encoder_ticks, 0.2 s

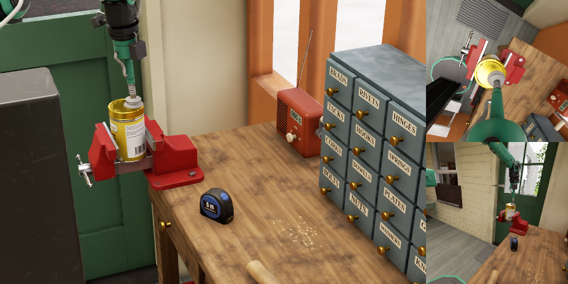R joints 36 59 9 57 -2 51 115, 537 -358 1048, 5 -7 -100, 50 -86 8, 0. Torso joints 921. Camera -845 -48 1706, 83 -30 -47, -35 -94 -2
2461,2714,2153,2696,2028,2625,3351,0,921

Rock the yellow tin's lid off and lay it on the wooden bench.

2499,2691,2148,2702,2141,2635,3251,0,922
